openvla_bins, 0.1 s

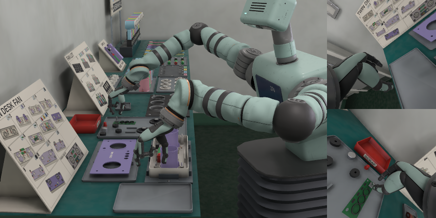R -193 13 1924, 1 96 29, -99 -2 10, 7, tips 13 25 105, 13 54 105, 5 37 62. L -32 136 1224, 2 96 29, 98 -8 20, 36, tips 13 -6 104, 13 -73 105, 5 -36 62. Base. Camera 618, -1 -96 -29

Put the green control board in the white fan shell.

128 128 127 128 128 128 23 128 128 128 128 128 128 128 128 128 128 128 128 128 128 128 115 128 128 128 128 128 128 128 128 128 128 128 128
